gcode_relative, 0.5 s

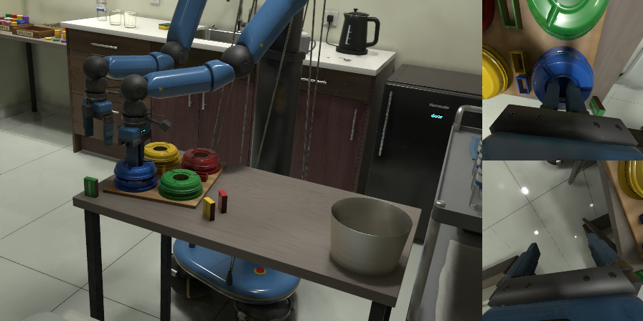R 539 -214 67, 0 0 -100, 0 100 0, 94. L 594 41 68, 0 0 -100, 94 33 0, 18. Base. Camera 1424 1099 653, -72 -58 -38, -65 76 7

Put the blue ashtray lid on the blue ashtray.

T2 G91 G1 X0.0 Y0.7 Z-15.4 A0.0 B0.0 C0.0 S12.8
